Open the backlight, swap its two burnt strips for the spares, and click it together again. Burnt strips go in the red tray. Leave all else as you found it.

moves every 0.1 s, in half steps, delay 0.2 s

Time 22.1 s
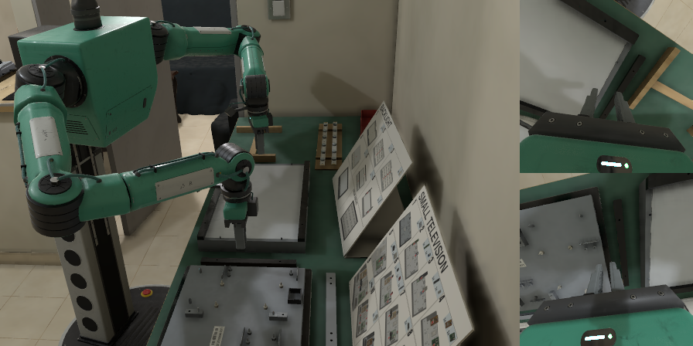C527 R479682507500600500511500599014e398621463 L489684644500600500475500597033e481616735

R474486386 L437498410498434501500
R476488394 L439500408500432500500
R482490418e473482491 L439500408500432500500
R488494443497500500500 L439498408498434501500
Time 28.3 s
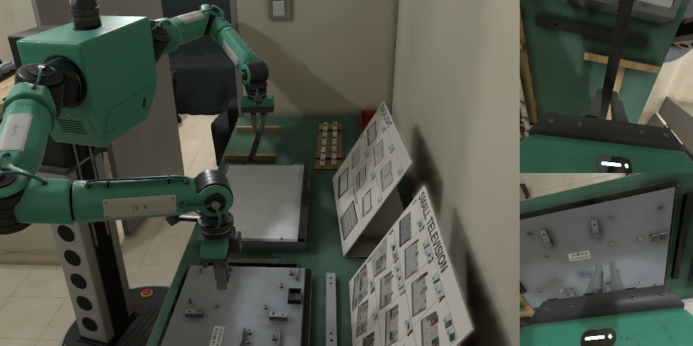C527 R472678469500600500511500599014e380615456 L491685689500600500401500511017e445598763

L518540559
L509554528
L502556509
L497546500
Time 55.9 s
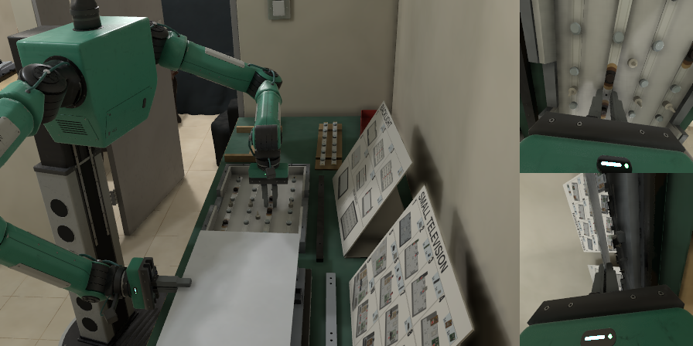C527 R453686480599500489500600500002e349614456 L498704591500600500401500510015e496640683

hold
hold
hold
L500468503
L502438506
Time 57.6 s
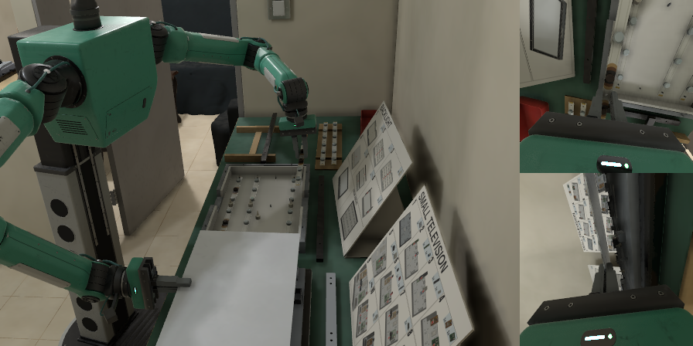C527 R453686480599500489500600500002e349614456 L526685634510600499401510512015e488622722

L568500609499500493500
L569498608501500492500
L569498608500502490500
L573498606498502491500
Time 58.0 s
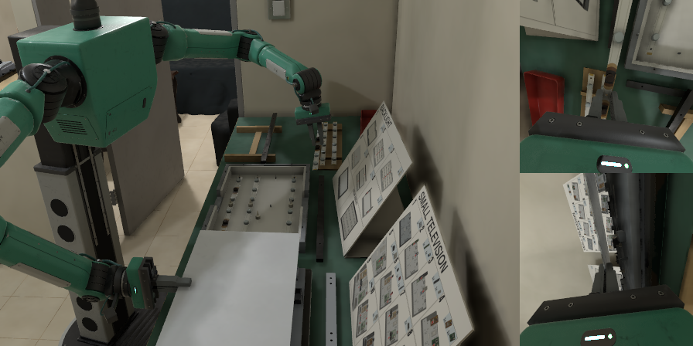C527 R453686480599500489500600500002e349614456 L541685658515599497402515513015e480618735

L579498601498502491500
L589498591499502493500
L599498578501500492500
L607496566500500490500
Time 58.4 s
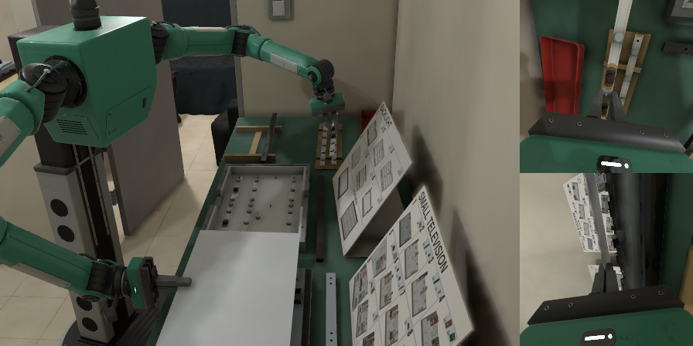C527 R453686480599500489500600500002e349614456 L557684680521598496403521515015e475615741

L613496557500502490500
L615496550501502492500
L609504542499500493500
L596512534499500493500
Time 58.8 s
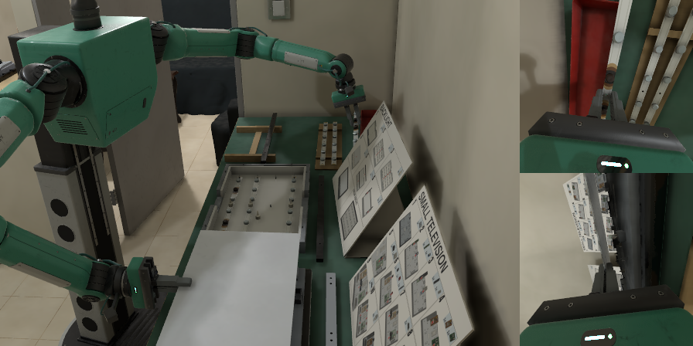C527 R453686480599500489500600500002e349614456 L579684696526596495405526515015e481617735

L560526522
L526532507502500496500
L507522502
hold
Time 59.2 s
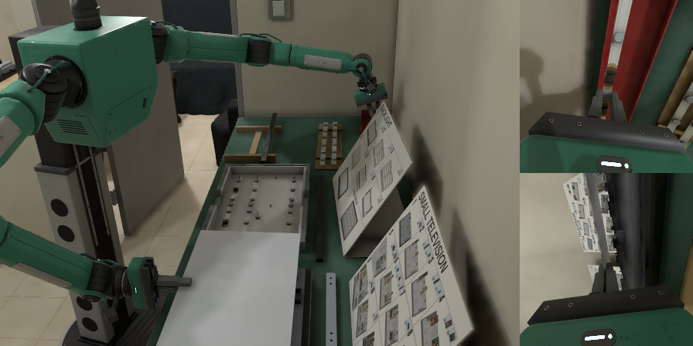C527 R453686480599500489500600500002e349614456 L598688703529596494406530516015e491620719

hold
L496498498
hold
L497502500
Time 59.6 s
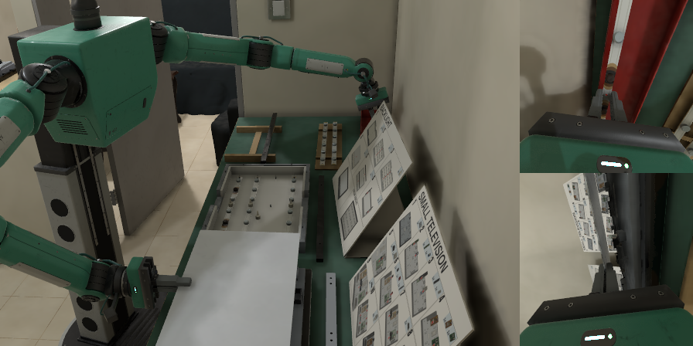C527 R453686480599500489500600500002e349614456 L600691704530595495406531516015e492622717

L499520498
L498542497
L498550497
L499544498
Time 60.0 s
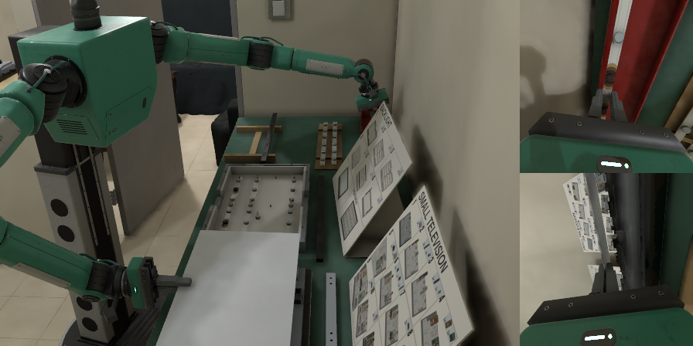C527 R453686480599500489500600500002e349614456 L600693704530595495406531516015e492622716

L498526497
hold
hold
L497496502
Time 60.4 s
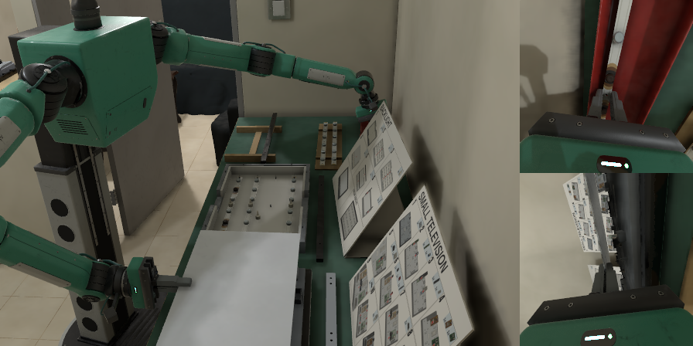C527 R453686480599500489500600500002e349614456 L600702703530595495406530516015e493627711

L498498501499500498510
L497498500499500498509
hold
hold
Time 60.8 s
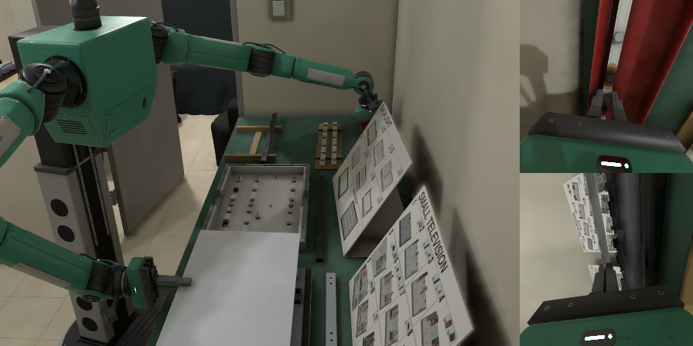C527 R453686480599500489500600500002e349614456 L600702703531595495406531516018e493627711

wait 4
L497496500
hold
L497496500
hold
hold
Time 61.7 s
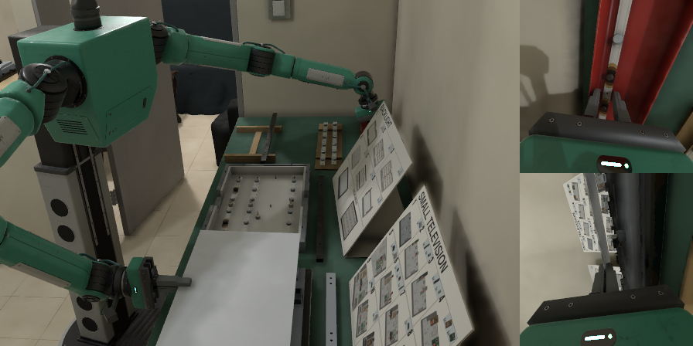C527 R453686480599500489500600500002e349614456 L600702703531595495406531516024e493627712

L496468501
L493436501
L479416499501500504500
L456420496502500509506
L419444490504498518500
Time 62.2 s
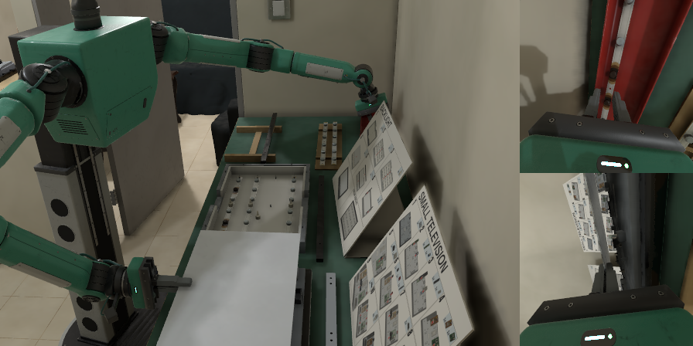C527 R453686480599500489500600500002e349614456 L599694703531595495406531516024e492624716

L384476484503496526500
L366494481502496529500e460480562
L367504482503496530500
L386520485503496526500
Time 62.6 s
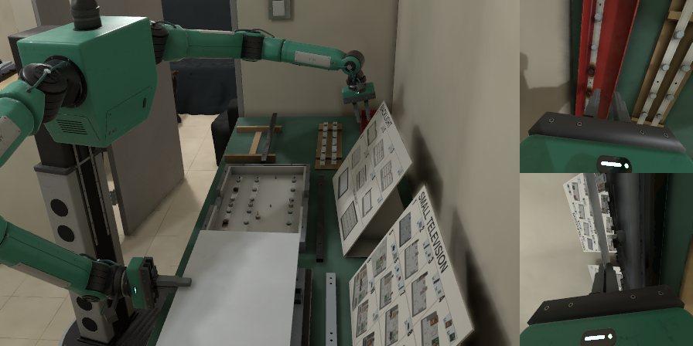C527 R453686480599500489500600500002e349614456 L581684700518598498403518514030e485617729

L413538487503498520500
L447548491500500513500
L473548495501500507500
L490530500500500503500
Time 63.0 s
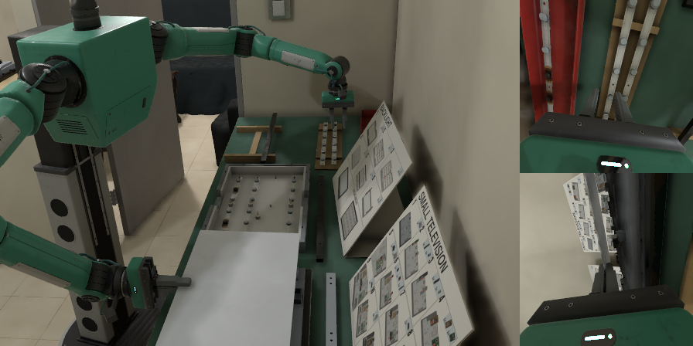C527 R453686480599500489500600500002e349614456 L560689696502600500401502513030e478616738

hold
hold
L497498500
hold
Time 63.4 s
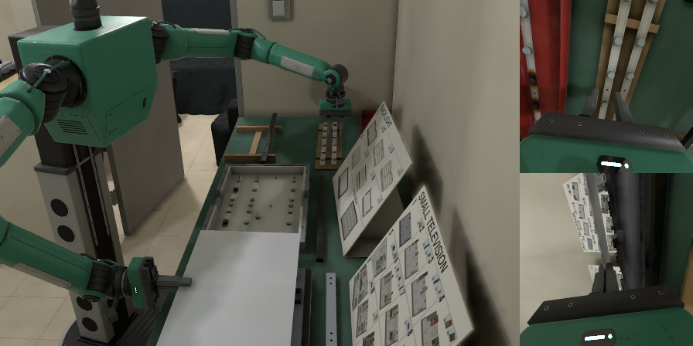C527 R453686480599500489500600500002e350614456 L558695696500600500401500512030e477618738

hold
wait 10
L497512502
L495526504
L495532504
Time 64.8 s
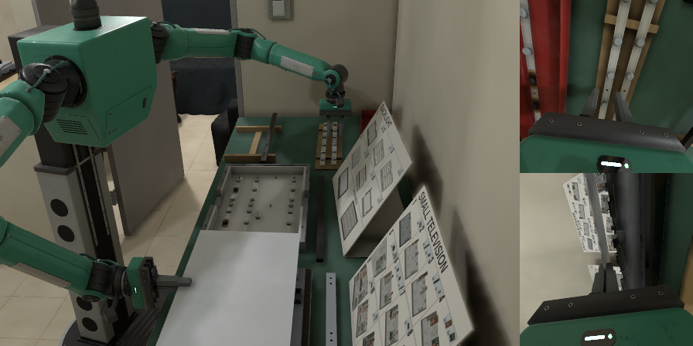C527 R453686480599500489500600500002e349614456 L558695696500600500401500513030e477618738

L497528505
L497516502
hold
hold
